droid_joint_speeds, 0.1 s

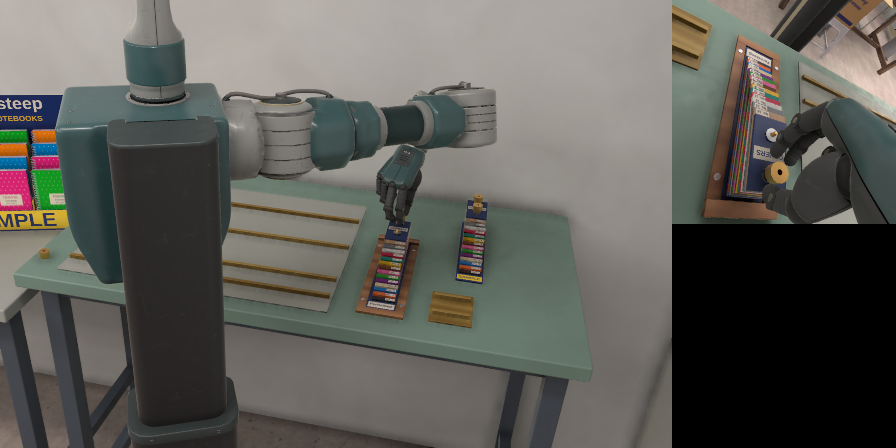R joints 81 77 -100 71 -62 101 38, 373 -487 85, 1 1 -100, -69 73 0, 25, tips 15 27 124, 24 67 125, 6 67 125, -10 40 66, -21 39 59. Torso joints 741. Base. Camera -854 7 768, 84 -24 -48, -25 -97 4

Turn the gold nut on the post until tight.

[0.00, 0.00, 0.00, 0.00, 0.00, 0.00, 0.00, 0.74, 0.000, 0.000, 0.000, 0.000, 0.000, 0.000, 0.000, 0.000, 0.000, 0.000, 0.000, 0.000, 0.000, 0.000, 0.000, 0.000, 0.000, 0.000, 0.00]
